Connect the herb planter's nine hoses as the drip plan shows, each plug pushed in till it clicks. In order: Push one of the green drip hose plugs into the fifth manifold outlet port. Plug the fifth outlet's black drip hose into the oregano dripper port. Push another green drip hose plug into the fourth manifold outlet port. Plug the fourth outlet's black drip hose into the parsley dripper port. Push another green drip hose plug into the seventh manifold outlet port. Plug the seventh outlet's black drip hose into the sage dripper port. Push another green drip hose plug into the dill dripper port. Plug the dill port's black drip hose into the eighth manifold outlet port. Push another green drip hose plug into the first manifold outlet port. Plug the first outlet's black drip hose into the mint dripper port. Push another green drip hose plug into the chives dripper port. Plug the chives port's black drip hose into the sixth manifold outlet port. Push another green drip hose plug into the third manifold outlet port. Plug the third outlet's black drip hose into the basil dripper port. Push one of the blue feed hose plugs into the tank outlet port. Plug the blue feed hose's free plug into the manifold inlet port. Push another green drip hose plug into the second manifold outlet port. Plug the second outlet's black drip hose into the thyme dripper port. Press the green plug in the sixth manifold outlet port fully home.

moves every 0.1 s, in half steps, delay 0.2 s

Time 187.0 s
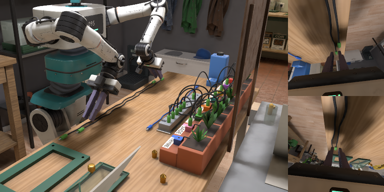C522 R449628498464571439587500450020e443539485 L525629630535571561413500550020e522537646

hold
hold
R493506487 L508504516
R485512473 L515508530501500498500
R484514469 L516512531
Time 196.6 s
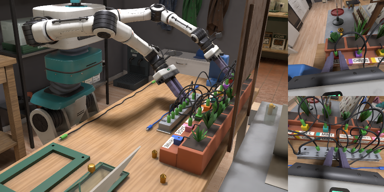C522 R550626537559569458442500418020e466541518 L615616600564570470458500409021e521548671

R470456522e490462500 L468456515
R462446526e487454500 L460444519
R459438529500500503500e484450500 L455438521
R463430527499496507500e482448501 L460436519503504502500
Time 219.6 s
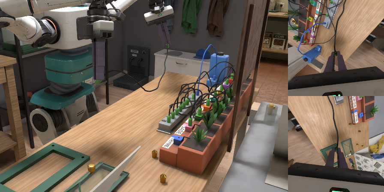C522 R468575467503596473550475417011e394525471 L531576596530594516406533487012e508509660

R600490480509516472500 L514488404471480492500e500498454
R604496480511516473500 L515496400469480491500e500498452
R606498479512516471500 L514498401469480491500e497500452
R600504480511516470500 L515502407469480491500
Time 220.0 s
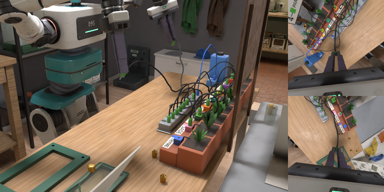C522 R491569463521596481532475408011e406523473 L536569574535594500413533462012e507507648

R592510481511516470500e530514501 L516512416469480491500
R575524483511518470500e512518494 L518532432469480491500
R556540483511518470500 L520550452469480494500
R541554484512516471500 L522570472469480494500
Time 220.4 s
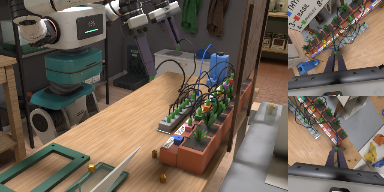C522 R510570459536592486517479404011e413524474 L539570557542590487422528445012e507508641

R531564486511514473500 L525582484471480492500
R526568487511516473500 L526588490471480492500e518528504
R523568487511516473500 L526586493471480492500
R521566486513514474500e474534487 L523584493472480493500
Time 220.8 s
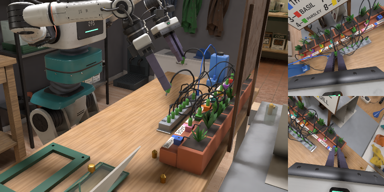C522 R521582455555583488499487401011e409535469 L545587549551582473435517426012e511514640

R523564487511514476500e485530490 L523582493474482495500
R521564489508512481500 L522578492479486494500
R519562492506508487500 L520570490485490496500
R516552492503504492500 L516556492491494498500
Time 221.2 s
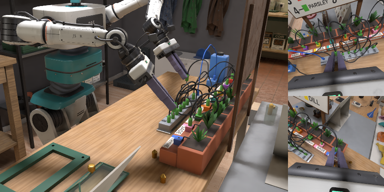C522 R526595452567574488487496401011e406540467 L550603547559574466446505416012e515521638

R512542494501502496500 L512544494e507528485
R508528499 L509530495498500499500
R506518499 L505516497
L503508500
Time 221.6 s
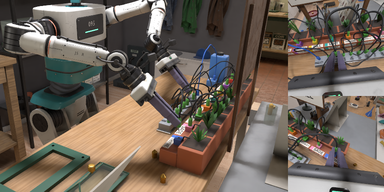C522 R530607451571569488483500401011e408546467 L553616546562570464450500413012e518531634

hold
hold
hold
hold
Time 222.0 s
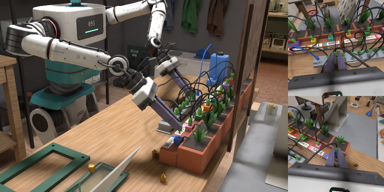C522 R530609451571569488483500401011e409547467 L554619545562569464450500413012e519533633

hold
hold
hold
hold
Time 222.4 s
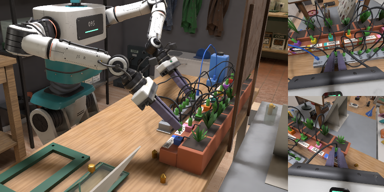C522 R530609451571569488483500401011e409547467 L554619545562569464450500413012e519533633

R499510502 L502508501
R498520503501500498500 L502516501500498500500
R499522502 L502518501
R500520500 L500518500
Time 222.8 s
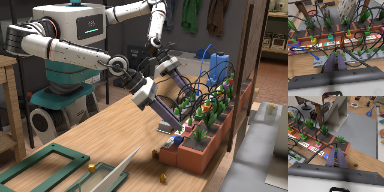C522 R530609451571569488483500401011e409547467 L554619545562569464450500413012e519533633

R500522500500500503500 L499524502e507524501
R500528500 L499528502500500503500e511536506
R499538502501500506500 L500536500502500507500
R497544500501500508500 L498542499504502508500
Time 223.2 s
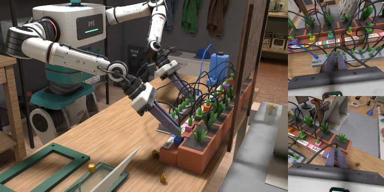C522 R530614451572569488483500401012e409549467 L554623546563569465451500413012e520537633

R497544500 L497540500
hold
R497534500504500508500
hold
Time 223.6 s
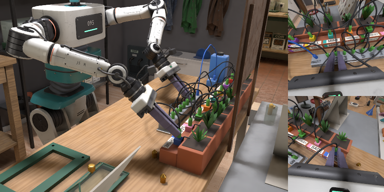C522 R530616451572569487483499401012e411550467 L555625546563569464451500413012e521541633

hold
hold
R497518500502500504500 L497516500502500504500
R500506500500500500510e497490500 L500504500500500500510
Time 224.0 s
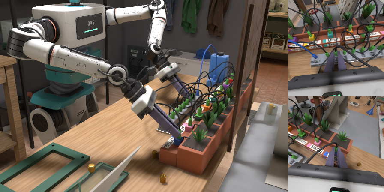C522 R530616451572568488483500401011e410550467 L555625546563569464451500413012e521541633

R500502500500500500509e497492500 L500500500500500500508
hold
hold
hold
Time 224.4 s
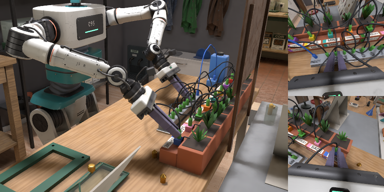C522 R530616451573568487483500401015e409549467 L555625546563568464451499413012e521541634

hold
hold
hold
R500498500 L500500500
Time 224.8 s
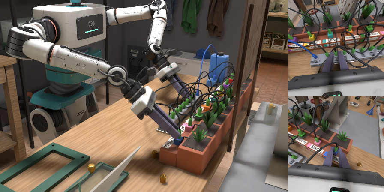C522 R530616451572568488483500401020e410549467 L555625546563569464450499413020e521540634

R494494501 L496494502
R488486503 L489486507
R475472506 L479472514
R464458507 L468458518
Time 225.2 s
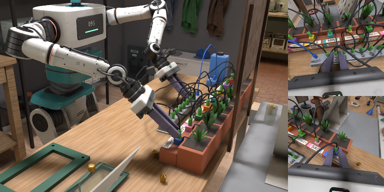C522 R529615451572568487483500401020e409549467 L554624546563569464451500413020e521540634

R455446508 L461446523e493458522
R451440510 L457440525e489450524
R454436510500500503500 L461434523502500501500e488450529
R461434507502502504500 L467426520502502504500e484450530
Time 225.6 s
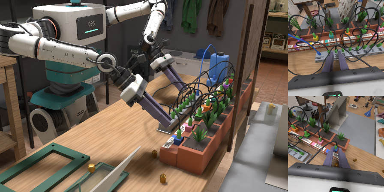C522 R521605453572568487483500401020e400547465 L547614550563569464450499413020e520534638

R471430505502502504500 L476416514503502505500e480446532
R479426504502504507500 L484408510503502505500e477446533
R485424503503506510500 L487402507505504507500
R490422503503506510500 L489402507505504507500
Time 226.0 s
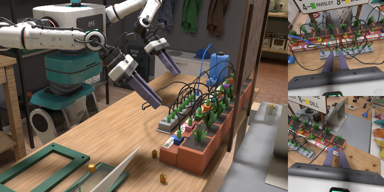C522 R512588454570570486481500402020e390542466 L540594554560571464449499414020e515519647

R491424505502506507500e512464507 L491404508505504507500
R490426510502506507540 L493408509505504507540
R486440524503506510540 L497422520505504507540
R484458546503504510540 L501444534505502507540
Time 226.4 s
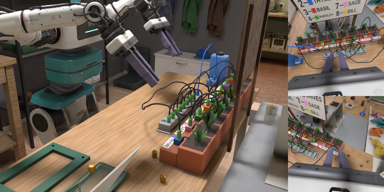C522 R510573455565574485477501403020e392537467 L537575556556575464446500416020e511513653

R484476572501506508540 L507470549505502507540e490496548
R482488588502506507540 L510488559505504507540
R479498598504506508540e510472510 L511496567505504507540
R479500601503506510500e516466512 L512500568505504507540
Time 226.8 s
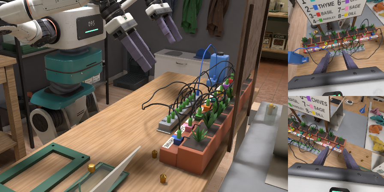C522 R506564467560578483472500404061e394531469 L538565564551579466444500417060e508510661

R479502601503506510500e522466515 L512502568505504507500
R481502602504504508500e528466517 L510502569505504507500
R479502601504504508500e531464519 L511500567505502507500
R479500598504504508500e534460524 L512500566505502507500
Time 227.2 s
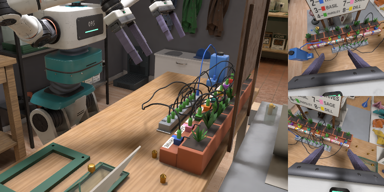C522 R502564489554582482468500405100e397525471 L540565580546582466441500419100e507514675

R482500588504504508500 L511502560505504507500
R486500573502504507500 L509502550506504505500
R489502550502504507500 L505500532
R495502529 L504500518502500501500
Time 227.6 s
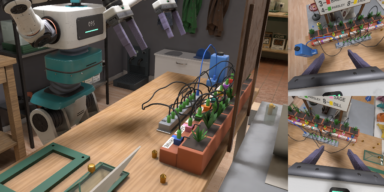C522 R497564511548586481464500407100e406515478 L542565595540586468439500421100e505521689

R499500512
hold
L500500500
hold
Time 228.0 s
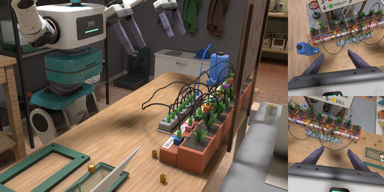C522 R496564515547586481463500407100e408513479 L543565597540586469438500421100e504522691

hold
R507510501
R516522500498502496460
R530540498496504492460
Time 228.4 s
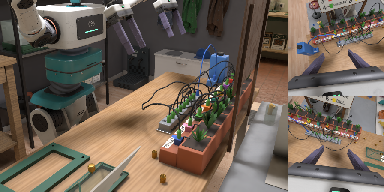C522 R496564515547586481463500407100e408513479 L543565597540586469438500421100e504522691

R544556499496506489460e533506506
R557572499494508488500e548508510
R562580498494508485460e560516511
R565584498492508484460e567522512
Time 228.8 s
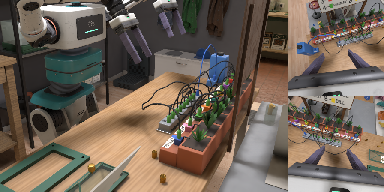C522 R504575515551583477459500409081e413514480 L543565597540586469439500421100e504522691

R565584498492508484460e572528516
R562582498494508485500e572536518
R560578499493506487500e568540520
R554572496496504489500
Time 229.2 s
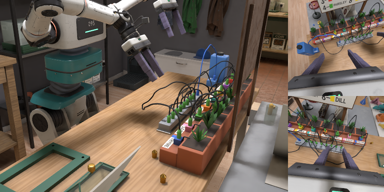C522 R518593514557576469453499412043e427519483 L543565597540586469439500421100e504522691

R548564497498502493500
R540554498498502496500
R531542499
R521528499
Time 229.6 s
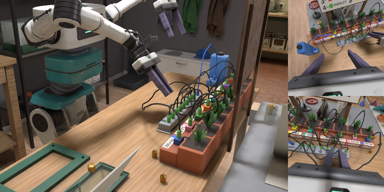C522 R530610514561571465450500413020e443530488 L543565597540586469439500421100e504522691

R512518497e509508505
R506508499
R502502501
hold
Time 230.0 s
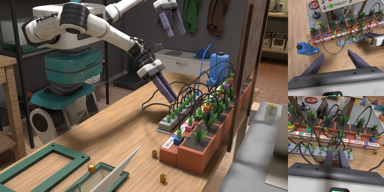C522 R533614514561571465450499413020e445533489 L543565597540586469439500421100e504522691

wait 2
R508510496
R516522490
R519528489
R516528492
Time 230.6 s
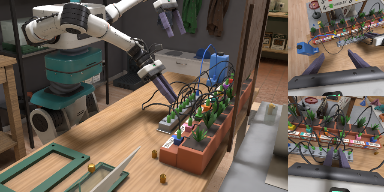C522 R534615514561571465450500413020e446533489 L543565597540586469439500421100e504522691

R509526495
R504524495
R502518497
R501510498501500498500
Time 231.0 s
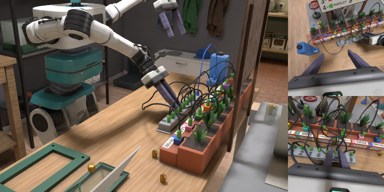C522 R537621512561571465450500413020e448538490 L543565597540586469439500421100e504522691

R500504500e500500500
Re502494504
hold
hold
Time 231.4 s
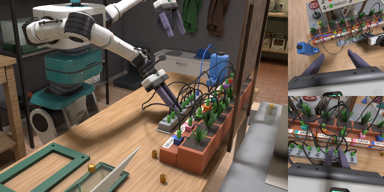C522 R538624511562570465450500413020e449539490 L543565597540586469439500421100e504522691

R500500500500500500480
hold
hold
hold
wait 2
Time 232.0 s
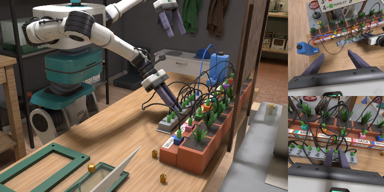C522 R538624511562571465450500413017e449539490 L543565597540586469439500421100e504522691

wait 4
R500504500500500503500
R500508500502500504500
R500512500
R500516500
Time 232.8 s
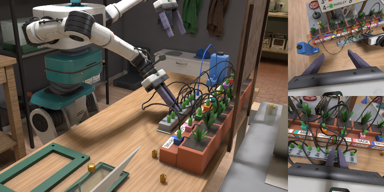C522 R538624511561571465450500413012e449539490 L543565597540586469439500421100e504522691

R500524500502500504500
R500530500503500505500
R500532500
hold
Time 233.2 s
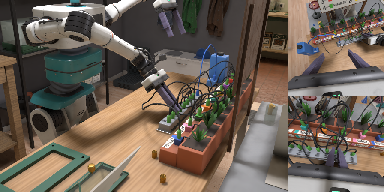C522 R538624511561571465450500413012e449539490 L542564597540586469438500421100e504522691

hold
R500516500502500504500
R500504500500500500510
R500500500500500500508
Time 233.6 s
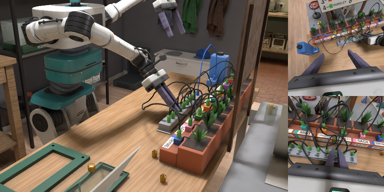C522 R538624511561571465450500413012e449540490 L542565597540586469439500421100e504522691

hold
hold
R500498500
R496494502
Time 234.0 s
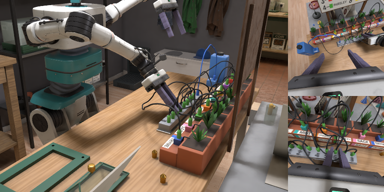C522 R538624511561571464450500413020e449539490 L543565597540586469439500421100e504522691

R491486505
R480472512e490476497
R472458516e486464499
R464448520
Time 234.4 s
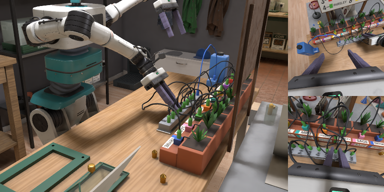C522 R536622512561571465450500413020e448538490 L543565597540586469439500421100e504522691

R460442525
R463436522502500501500
R468430518500498503500e470454496
R475422516501496506500e467450500
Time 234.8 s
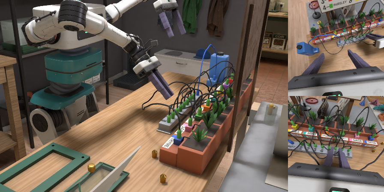C522 R528610517561571465450500413020e444530489 L543565597540586469439500421100e504522691

R481414511504496508500e463452499
R488408509505496509500e463456499
R491406505505496509500e466462501
R491406505504494511500e468466502
